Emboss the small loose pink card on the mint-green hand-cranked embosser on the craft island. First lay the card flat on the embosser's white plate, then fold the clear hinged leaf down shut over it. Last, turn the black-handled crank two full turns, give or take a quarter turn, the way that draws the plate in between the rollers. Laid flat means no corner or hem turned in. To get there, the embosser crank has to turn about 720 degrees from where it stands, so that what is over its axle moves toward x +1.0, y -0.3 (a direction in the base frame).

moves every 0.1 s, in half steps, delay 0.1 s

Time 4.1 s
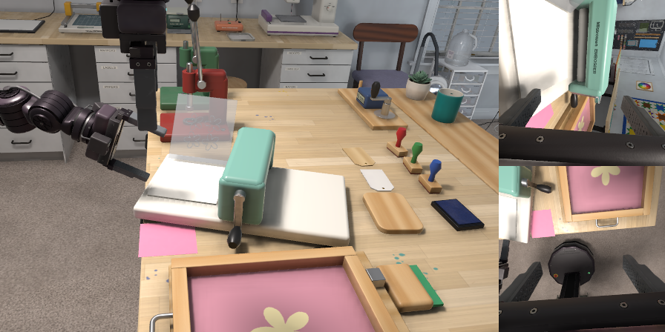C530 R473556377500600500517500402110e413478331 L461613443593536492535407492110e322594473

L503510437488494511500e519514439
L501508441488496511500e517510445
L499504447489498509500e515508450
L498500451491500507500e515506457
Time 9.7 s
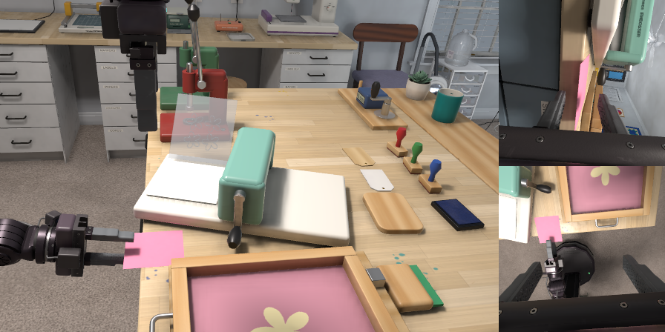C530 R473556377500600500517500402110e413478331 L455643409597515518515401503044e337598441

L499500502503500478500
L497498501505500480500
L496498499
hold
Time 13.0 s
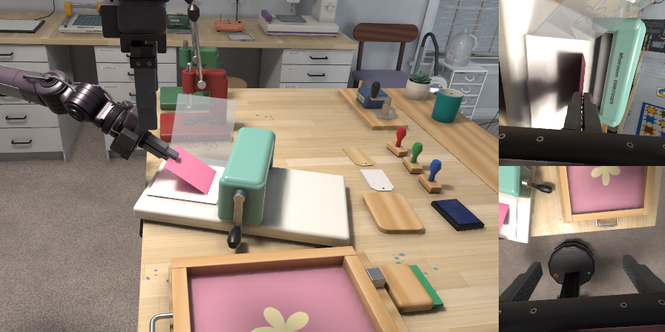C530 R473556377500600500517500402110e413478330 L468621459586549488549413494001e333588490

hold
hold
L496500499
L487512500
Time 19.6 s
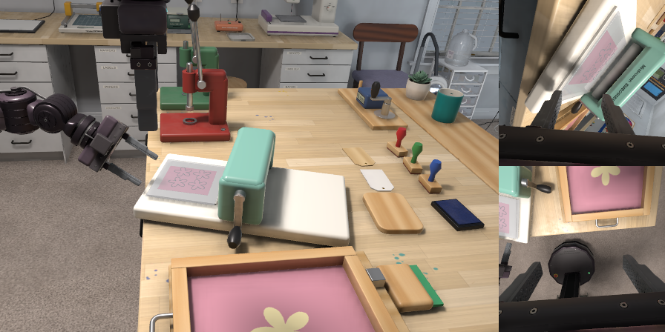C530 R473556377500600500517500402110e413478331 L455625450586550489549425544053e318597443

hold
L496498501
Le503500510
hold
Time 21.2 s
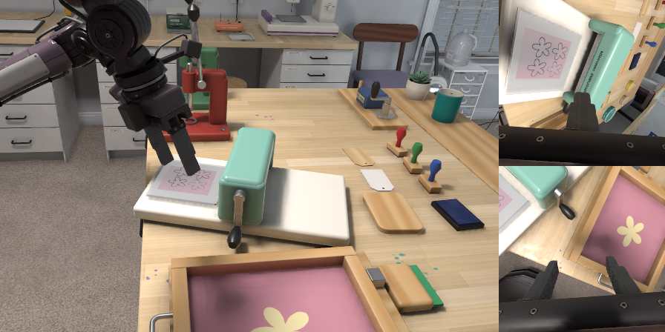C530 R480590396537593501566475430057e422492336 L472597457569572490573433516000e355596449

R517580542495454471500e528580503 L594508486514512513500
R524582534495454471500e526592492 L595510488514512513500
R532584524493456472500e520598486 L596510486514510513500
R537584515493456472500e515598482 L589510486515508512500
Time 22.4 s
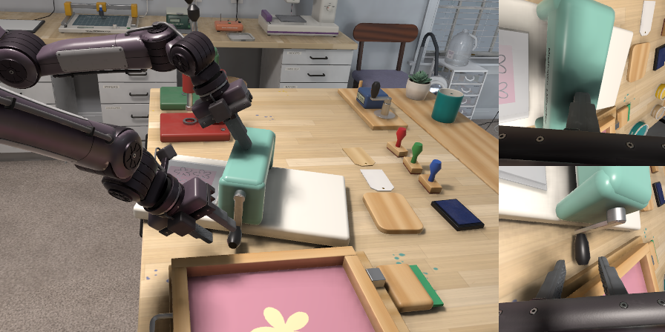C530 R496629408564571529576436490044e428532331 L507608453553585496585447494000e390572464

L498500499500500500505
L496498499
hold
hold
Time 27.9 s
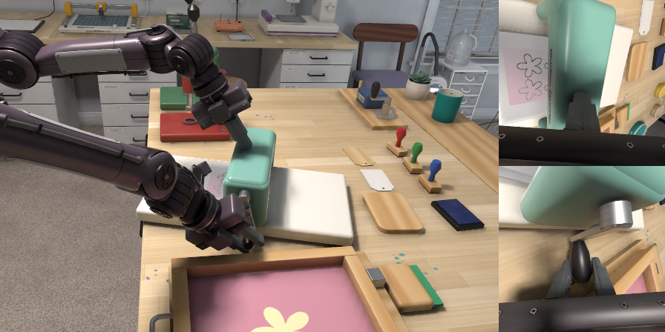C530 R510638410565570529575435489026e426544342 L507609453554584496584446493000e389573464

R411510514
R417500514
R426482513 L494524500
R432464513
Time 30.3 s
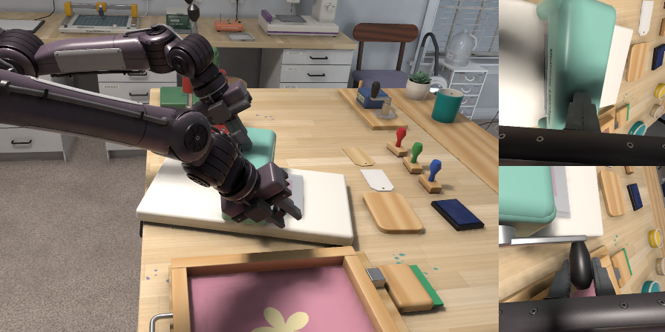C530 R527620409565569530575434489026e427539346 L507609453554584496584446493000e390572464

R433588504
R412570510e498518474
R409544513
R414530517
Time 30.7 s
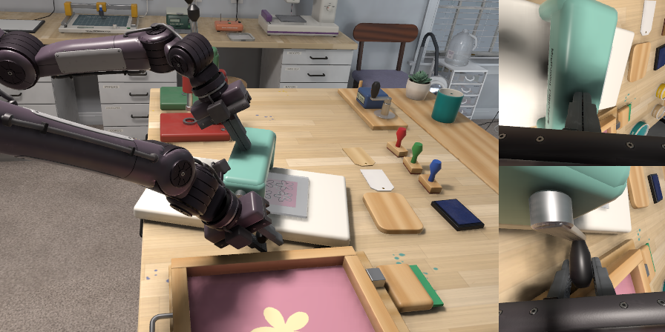C530 R518636408565570529575435489026e426546346 L506609453553585496584447493000e389573464

R439514513
R478502507
hold
L500524500
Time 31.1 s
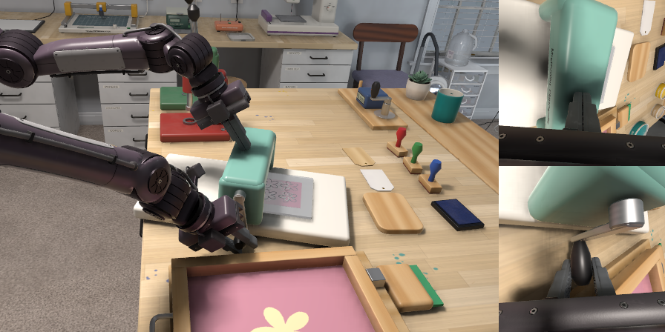C530 R509639410564571529576436490026e426545341 L506609453554584496584446493000e389572464

hold
R499500504500498500520
R497500503
R497498501 L502522501
L502506501
R496498499 L499486502499500502540
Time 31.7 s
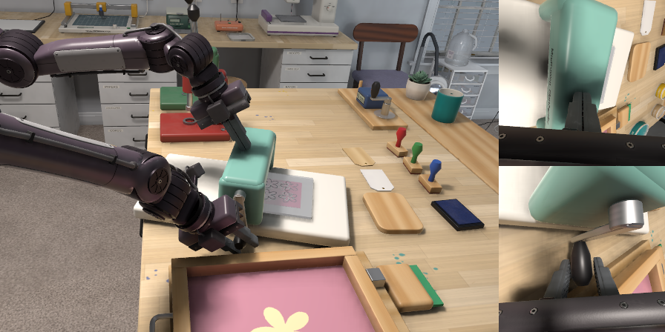C530 R509639410564571530576435490038e426545341 L506609453553585496584447493000e390572464

R480494495 L493454502500500500540
R466478488 L480426502501500498540
R454452480 L458422500500500500540
R453432477e505452449 L439430500500500500540
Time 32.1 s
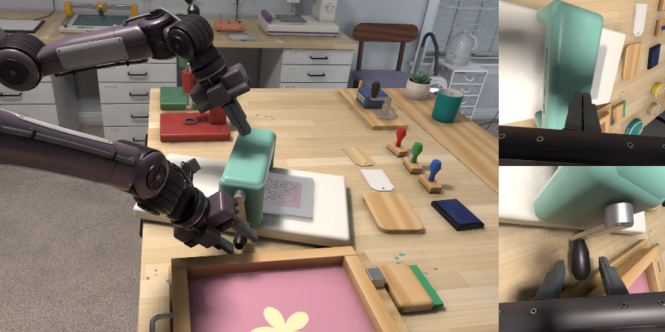C530 R507637409564571530576436490046e427542336 L505601454553585496585447493000e390573462

R462422481e502452456 L437442504500500500540
R473418486e500452464 L445454506500500500536
R480420491e498456470 L459466507
R481428493e496464473 L471478505
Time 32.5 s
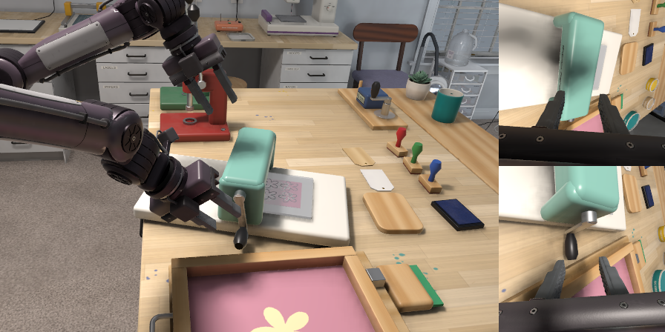C530 R498617405564571530576435490046e427531324 L492586455553585496584447493052e386578454

R485444495e498474482 L484488503
R489462494e499482491
R494480498
hold
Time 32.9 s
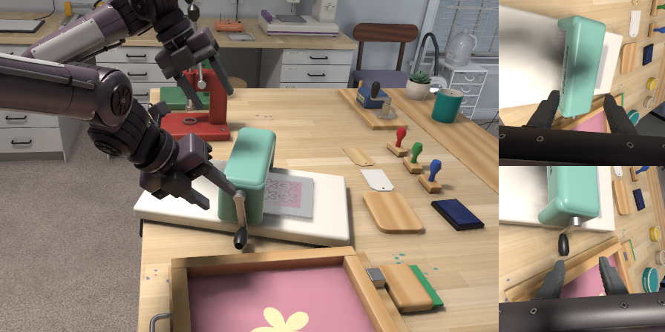C530 R495607404564571530576436490046e426524318 L489584455553585496584447493060e385579450

hold
hold
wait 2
R496498499
R494498500
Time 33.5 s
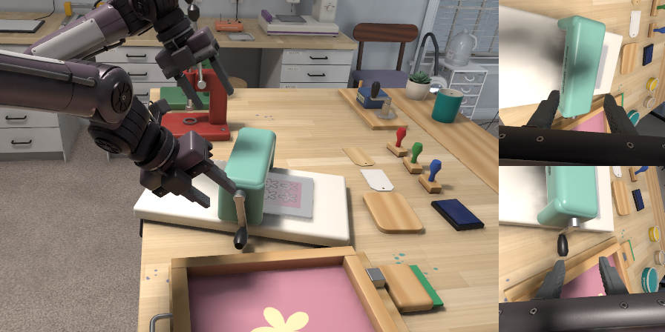C530 R495607404564571530576436490046e426523318 L489585455553585496585447493060e385578450

hold
hold
hold
hold
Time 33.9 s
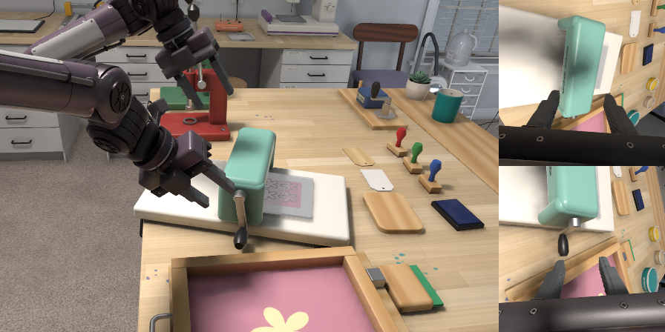C530 R495606404564571530576436490046e426523318 L489585455553585496585447493060e385578450

hold
hold
hold
hold
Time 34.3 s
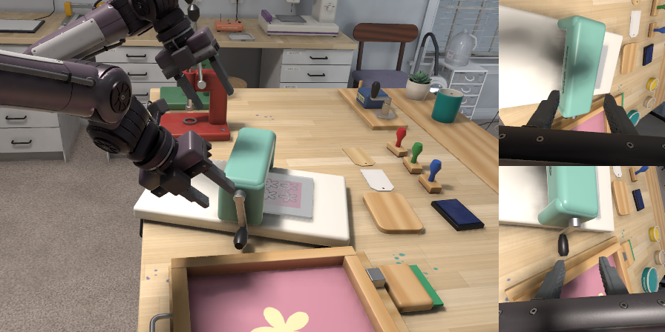C530 R495606404564571530576436490046e426523318 L489585455553585496585447493060e385578450

hold
hold
hold
hold
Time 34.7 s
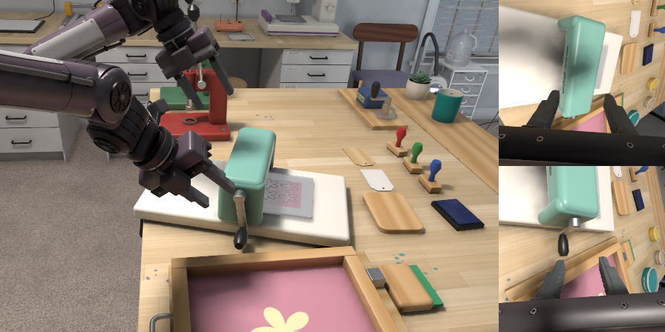C530 R495606404564571530576436490046e426523318 L489585455553585496585447493060e385578450

done
